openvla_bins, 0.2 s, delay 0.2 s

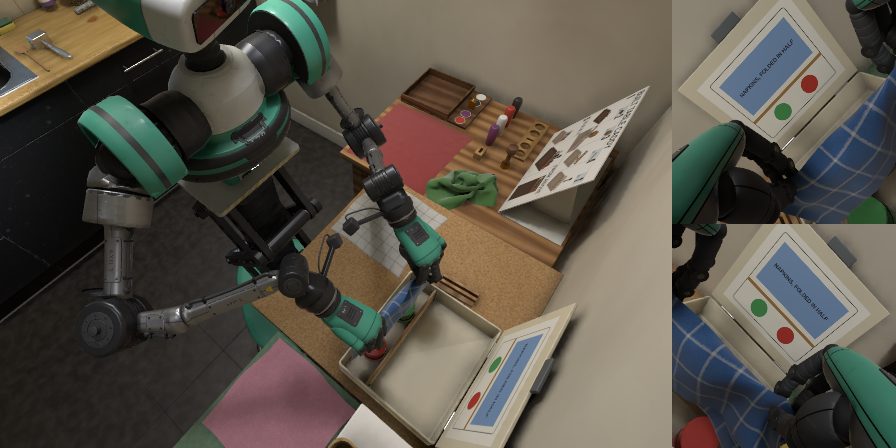R 66 222 719, 20 63 75, 87 25 -43, 0, tips 19 44 122, 24 58 126, 3 46 124, -10 43 56, -22 42 50. L 179 108 784, 20 62 76, -58 -55 60, 0, tips 16 -47 121, 25 -58 127, 6 -60 123, -10 -43 56, -22 -41 51. Base. Camera 926, -7 -54 -84

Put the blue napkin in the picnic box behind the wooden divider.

157 152 122 120 137 123 0 128 128 128 128 128 128 128 128 128 128 128 128 128 128 128 156 152 123 121 137 122 0 128 128 128 128 128 128 128 128 128 128 128 128 128 128 128 128 128 128
